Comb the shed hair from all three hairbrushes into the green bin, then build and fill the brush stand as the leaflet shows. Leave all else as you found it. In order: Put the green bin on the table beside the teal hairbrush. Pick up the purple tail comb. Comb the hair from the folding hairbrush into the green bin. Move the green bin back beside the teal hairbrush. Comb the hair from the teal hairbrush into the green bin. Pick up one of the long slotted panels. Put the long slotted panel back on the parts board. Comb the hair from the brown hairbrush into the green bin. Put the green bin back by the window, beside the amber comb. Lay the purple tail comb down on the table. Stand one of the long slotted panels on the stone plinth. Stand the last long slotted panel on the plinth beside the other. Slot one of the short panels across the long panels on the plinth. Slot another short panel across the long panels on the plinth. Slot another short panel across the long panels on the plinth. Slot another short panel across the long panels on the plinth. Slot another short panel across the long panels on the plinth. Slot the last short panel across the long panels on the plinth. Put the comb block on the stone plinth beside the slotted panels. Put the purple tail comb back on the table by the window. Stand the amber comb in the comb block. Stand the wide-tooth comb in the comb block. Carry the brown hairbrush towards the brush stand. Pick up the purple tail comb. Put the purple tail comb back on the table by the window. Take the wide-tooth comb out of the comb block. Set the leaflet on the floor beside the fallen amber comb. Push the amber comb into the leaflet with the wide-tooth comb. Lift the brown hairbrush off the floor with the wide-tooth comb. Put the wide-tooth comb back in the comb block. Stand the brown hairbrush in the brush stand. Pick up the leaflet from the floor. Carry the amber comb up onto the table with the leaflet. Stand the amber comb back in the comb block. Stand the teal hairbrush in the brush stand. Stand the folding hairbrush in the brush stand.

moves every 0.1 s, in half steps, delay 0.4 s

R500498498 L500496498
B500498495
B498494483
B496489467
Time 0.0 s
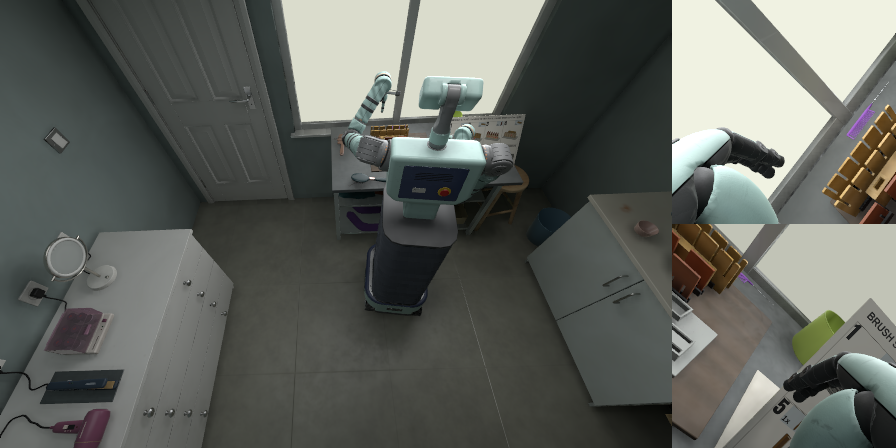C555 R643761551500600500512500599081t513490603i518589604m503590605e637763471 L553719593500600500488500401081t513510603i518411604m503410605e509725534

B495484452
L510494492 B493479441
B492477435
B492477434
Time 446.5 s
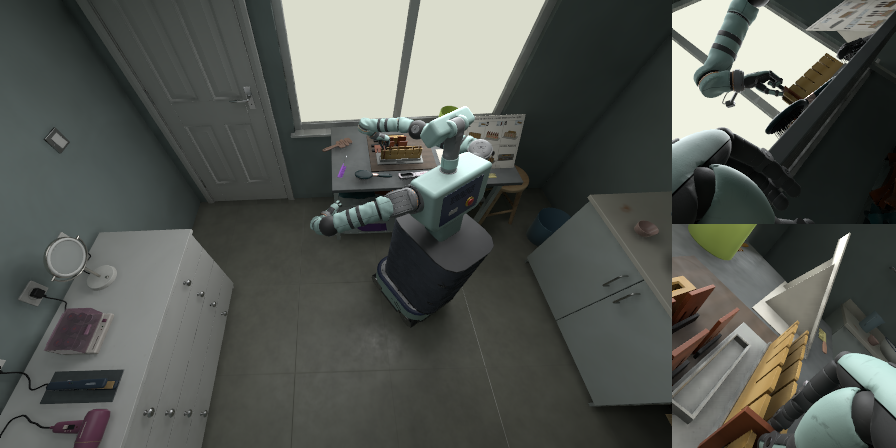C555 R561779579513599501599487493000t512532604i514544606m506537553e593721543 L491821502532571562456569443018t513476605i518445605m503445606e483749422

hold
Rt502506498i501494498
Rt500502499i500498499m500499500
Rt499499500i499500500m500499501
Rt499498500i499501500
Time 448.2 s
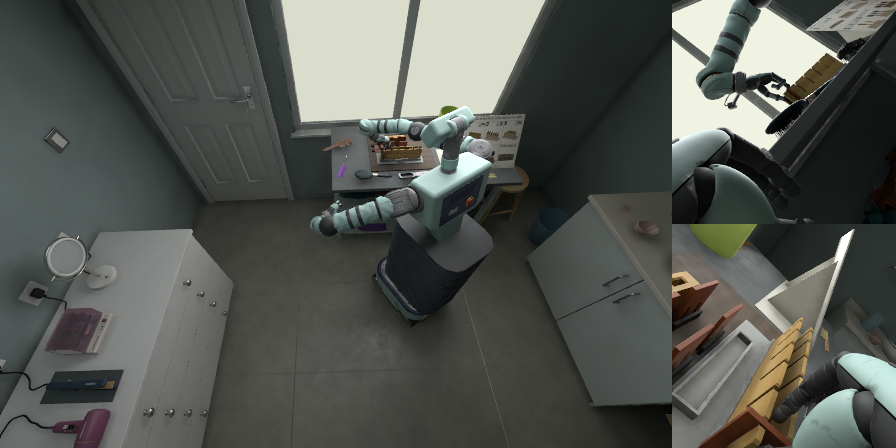C555 R560781579513599502599487493013t513522604i513557605m506537559e592723542 L491821502532571562456569443018t513476605i518445605m503445606e483749421

R509460501500492500500
R510462506500482500500
R515468511497472501500e525464524
R518480517497462501500
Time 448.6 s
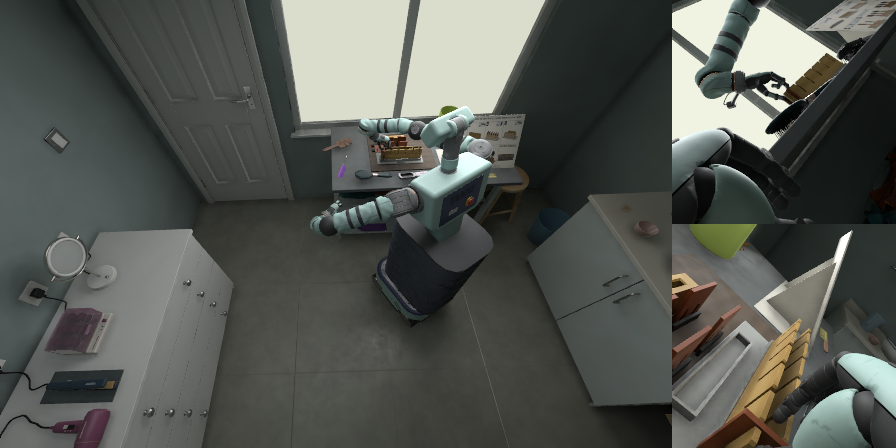C555 R560779579513599502599487493012t513522604i513557605m506536562e593722543 L491821502532571562456569443018t513476605i518445605m503445606e483749421

R518492520497454501500
R517498522497450501500
R516500524499450502500
R516500524499450502500
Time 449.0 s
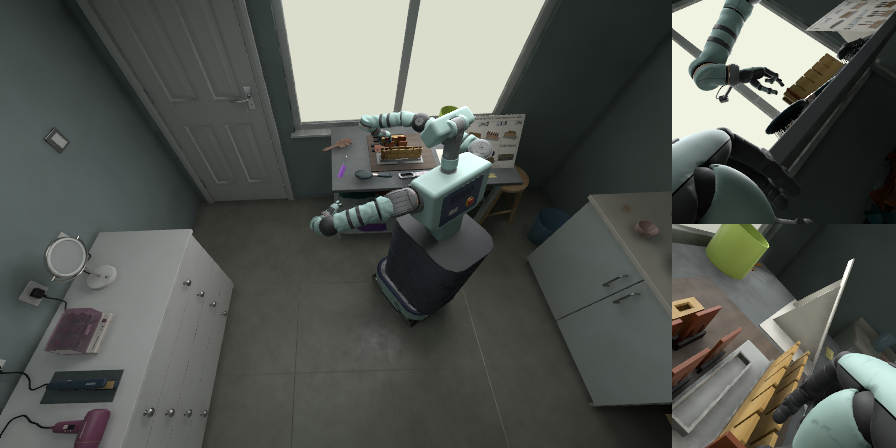C555 R562772581513599503599487507012t513522604i513557605m506537562e597712547 L491821502532571562456569443018t513476605i518445605m503445606e483749422

R516500524497448501500
R516498524497448501500
R518498525499450502500
R518500525499450502500
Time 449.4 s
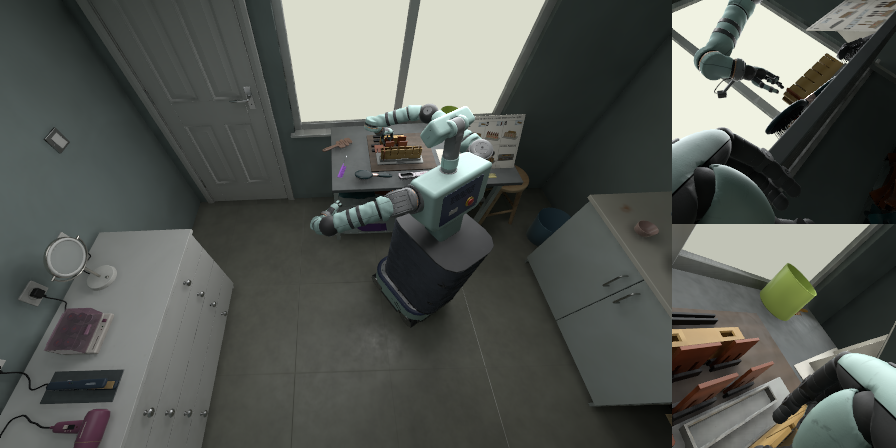C555 R565772586511599506590488542012t513522604i513557605m506537562e606705554 L491821502532571562456569443018t513476605i518445605m503445606e483749422

R516500524497450501500
R516500524497450501500
R518500525497450501500e562504525
R518500525496450502500
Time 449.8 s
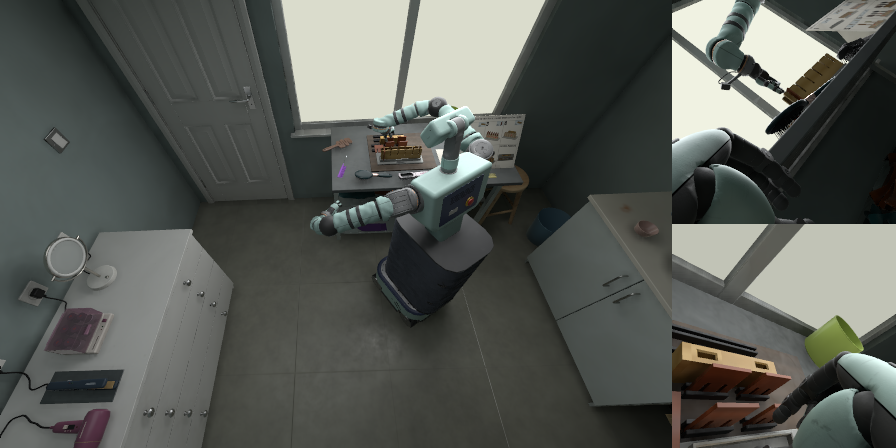C555 R567772592507599508566489574012t513522604i513557605m506537562e616701559 L491821502532571562456569443018t513476605i518445605m503445606e483749422

R516504524498452503500
R514510520499458502500
R512520514499468502500
R508530510499480502500
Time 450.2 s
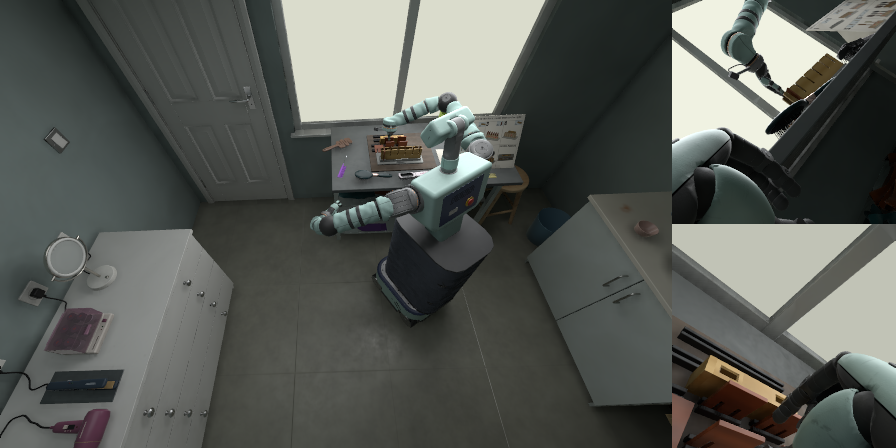C555 R570773597504600508533491594012t513522604i513557605m506537562e629699564 L491821502532571562456569443018t513476605i518445605m503445606e483750421

R506534506500490500500
R503528502500496500500
R503520499
hold
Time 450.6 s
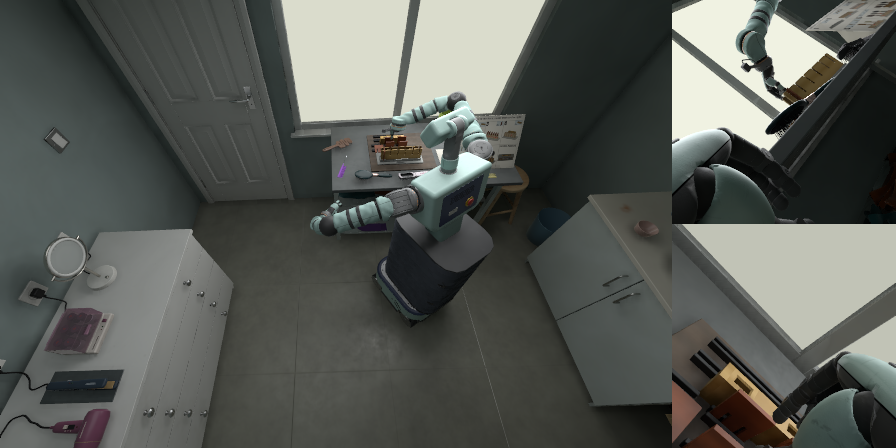C555 R573776602500600508502492600012t513522604i513557605m506537562e640701568 L491821502532571562455569443018t513476605i518445605m503445606e482749421

R503500499
hold
hold
hold
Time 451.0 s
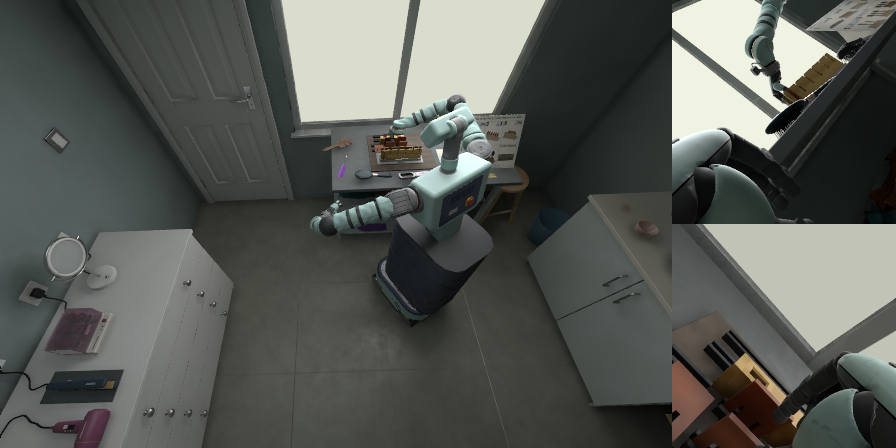C555 R573783602500600507497493600012t513522604i513557605m506537562e641705569 L491821502532571562456569443018t513476605i518445605m503445606e482750421

hold
R500496500
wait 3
R503500499
R503504499
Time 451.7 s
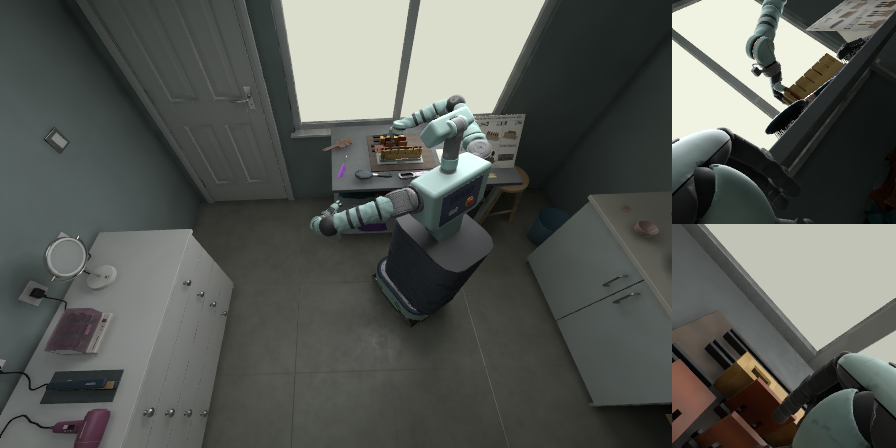C555 R573783603500600507498493600012t513522604i513557605m506537562e640706569 L491821502532571562456569443018t513476605i518445605m503445606e482750421

R503510499
R503512499
R503514499500498500500
R503514499
R503510499
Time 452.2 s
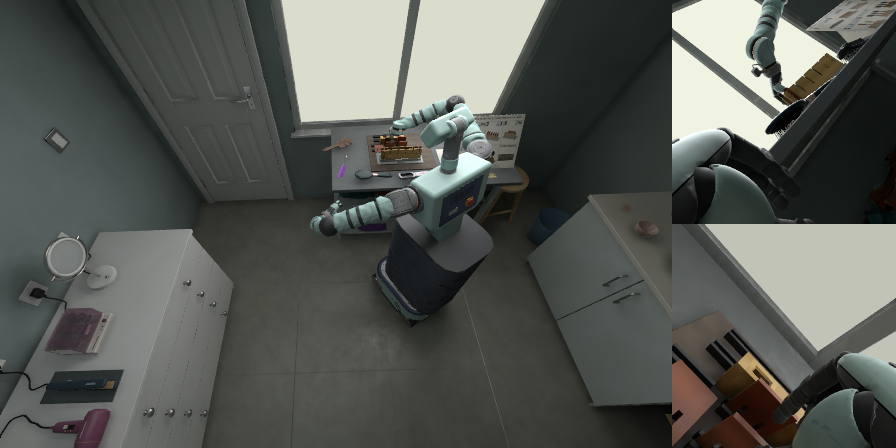C555 R573784603500600507498493600012t513522604i513557605m506537562e640706569 L491821502532571562456569443018t513476605i518445605m503445606e482750421

R503506499
hold
hold
hold
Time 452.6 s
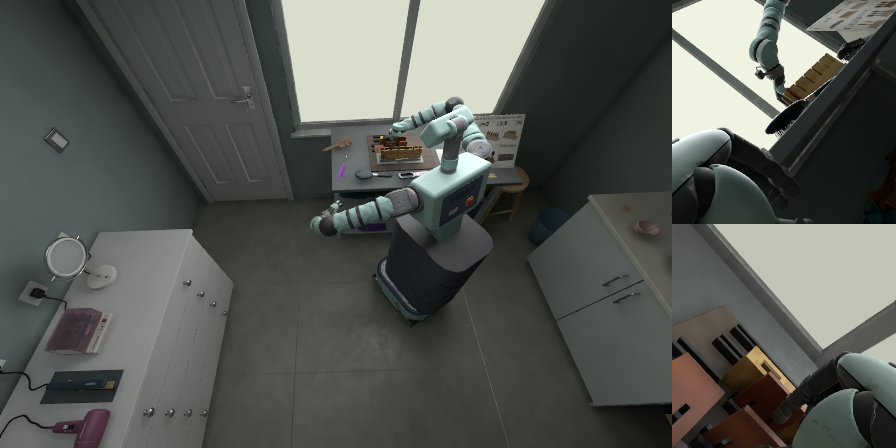C555 R573787603500600507497493600012t513522604i513557605m506537562e640708569 L491821502532571562456569443018t513476605i518445605m503445606e482750421

Rt500504500i500496500
hold
Rt499504500i500496500
Rt499504500i500495500
Rt500504500
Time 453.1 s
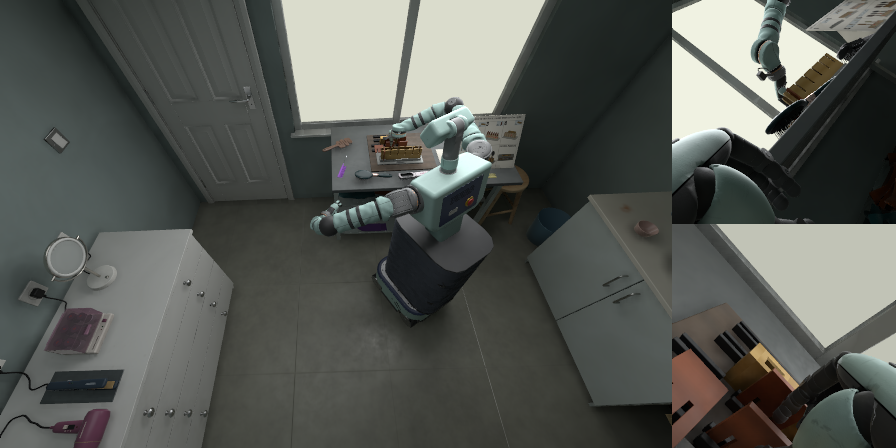C555 R573788603500600507497493600012t513522604i513557605m506537562e639709569 L491821502532571562456569443018t513476605i518445605m503445606e482750421

Rt500504500i500495500
Rt500504500i500495500
Rt500504500i501495500
Rt500504500i501495500
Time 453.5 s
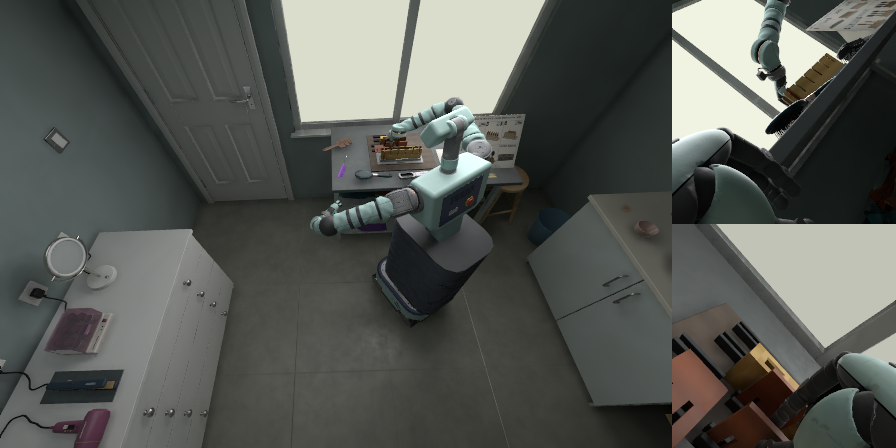C555 R573788603500600507497493600004t512527604i513551605m506537562e639709569 L491821502532571562456569443018t513476605i518445605m503445606e482750421

Rt500501500i500497500
Rt501504499i501494498
Rt501508497i502491496m500500497
hold
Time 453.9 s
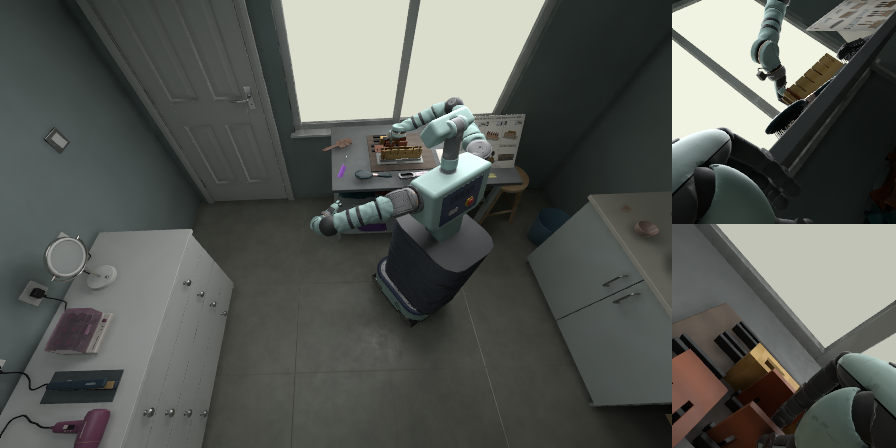C555 R573788603500600507497493600000t513531605i514546606m506537562e639709569 L491821502532571562456569443018t513476605i518445605m503445606e482750421

Rt500510497i501491497
Rm500500497
hold
hold
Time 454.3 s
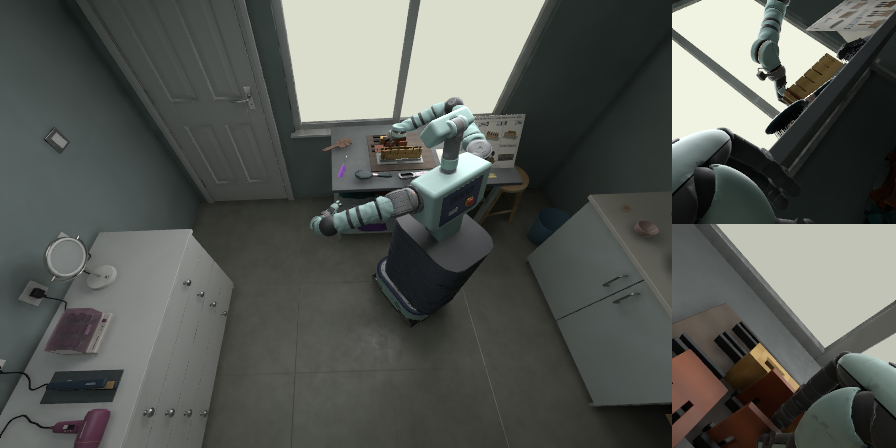C555 R573788603500600507497493600000t513531605i514545605m506537561e639709569 L491821502532571562456569443018t513476605i518445605m503445606e482750421

Rm500500497
hold
hold
R503494499t502509497m500500498
R503490499
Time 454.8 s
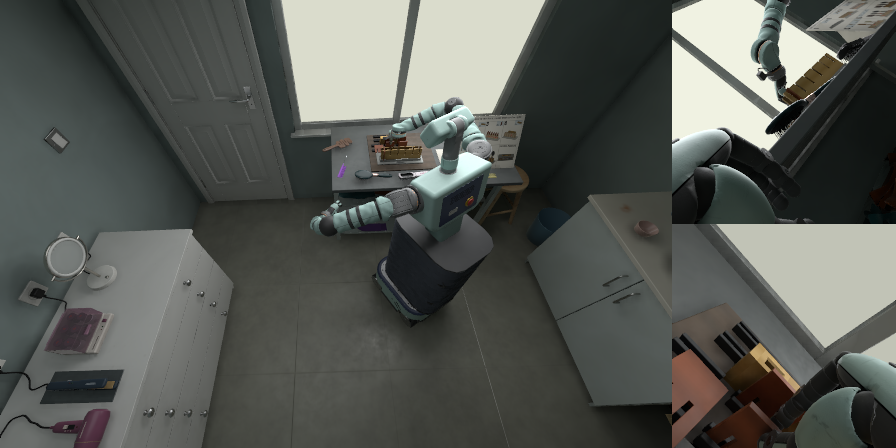C555 R573788603500600507497493600000t512532605i514545606m506537557e639709569 L491821502532571562456569443018t513476605i518445605m503445606e482750421

R501476498
R501460498t501509497m500501499
R503438499
R503420499
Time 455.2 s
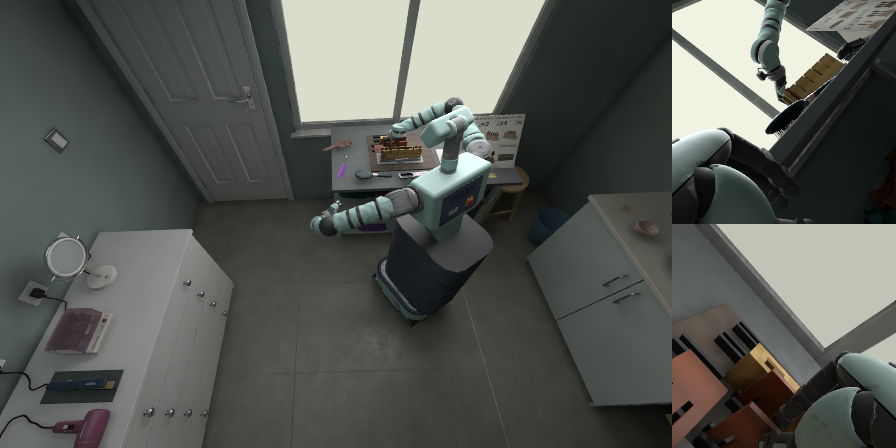C555 R573788603500600507497493600000t513532605i514545606m506537554e639709569 L491821502532571562456569443018t513476605i518445605m503445606e482750421

R501412498499502502500
R502414497499506502500
R502430492500514500500
R502454489501522498500
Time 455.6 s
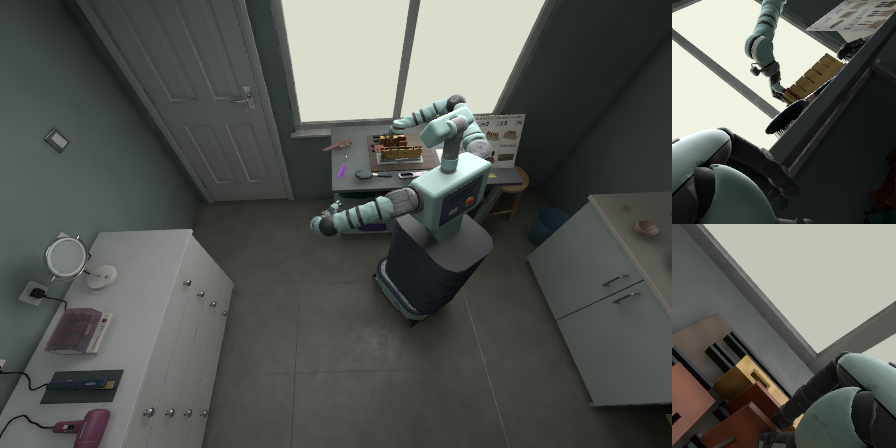C555 R573780603500600507497493600000t513532605i514545606m506538553e641704569 L491821502532571562456569443018t513476605i518445605m503445606e482750421

R499474486501528498500
R499488481500532500500
R499494481500536500500
R500498479500536500500
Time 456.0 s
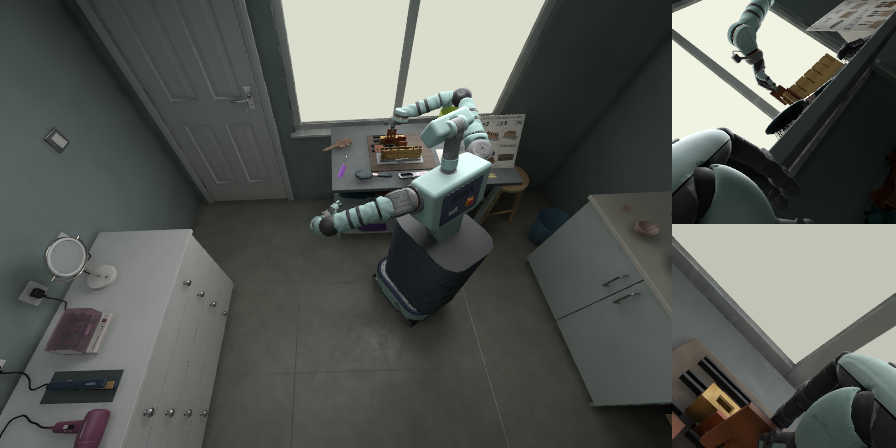C555 R573763602499600507502493600000t513532605i514545606m506538553e643694566 L491821502532571562456569443018t513476605i518445605m503445606e482750421

R499498478500536500500
R498496480500536500500
R499496481498536499500
R500498479500536500500
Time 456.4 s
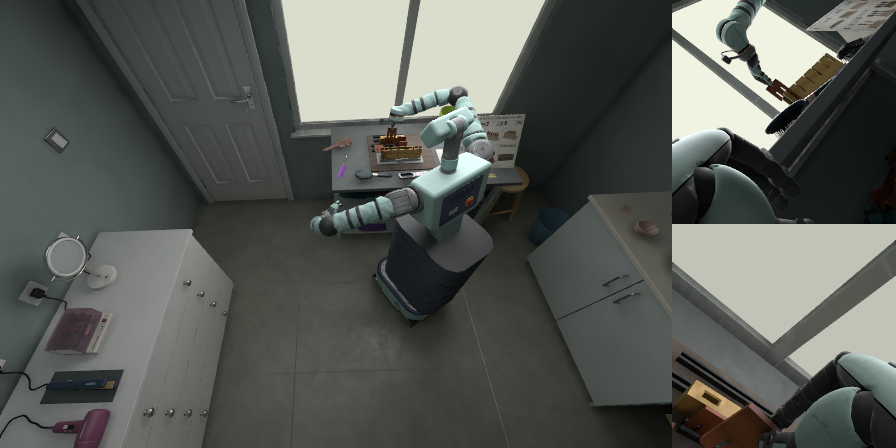C555 R572760599501600507526492596000t513532605i514545606m506538553e636691564 L491821502532571562456569443018t513476605i518445605m503445606e482750421

R500498479500536500500
R501498482501536498500
R499498481501536498500
R499496481500536500500
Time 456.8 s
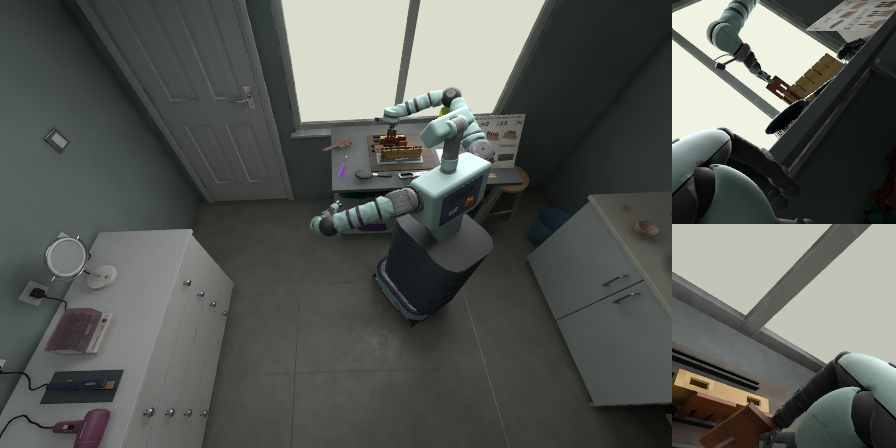C555 R571760594503600506551493586000t513532605i514545606m506538553e628691561 L491821502532571562456569443018t513476605i518445605m503445606e482749421

R500496479500536500500
R500498479500536500500
R499498481500536500500
R499498481500536500500
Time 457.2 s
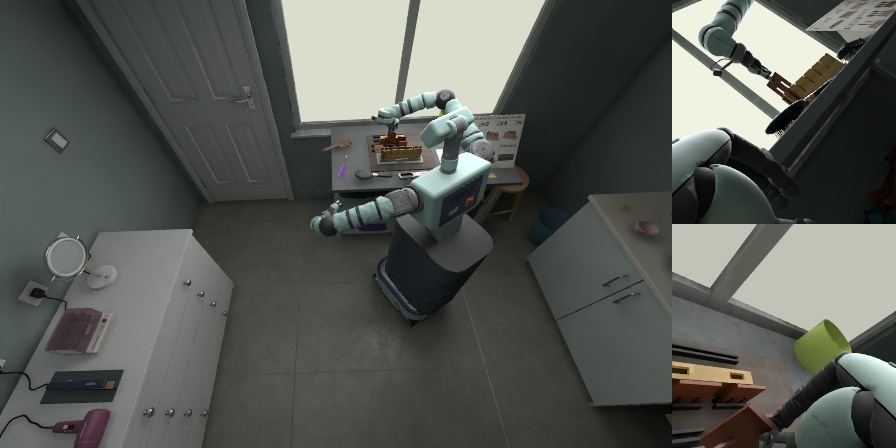C555 R571760590506600505573492568000t513532605i514545606m506538553e621692558 L491821502532571562456569443018t513476605i518445605m503445606e482749421

R502498480500536500500
R502496480500536500500
R499498481500536500500
R501502482500534500500
